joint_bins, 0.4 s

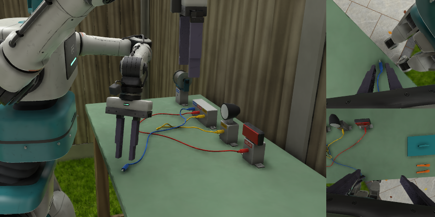R joints 136 29 -107 86 -51 99 -126, 437 -144 1181, 0 0 -100, 0 -100 0, 128. L joints 83 22 -92 122 85 -76 -14, 282 -16 887, -10 -23 -97, -92 40 0, 31. Torso joints 357. Base. Camera 287 -947 1350, 11 94 -32, 99 -11 1

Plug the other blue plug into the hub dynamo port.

128 128 128 128 128 128 128 255 120 127 115 124 114 138 126 62 128 128 128 128
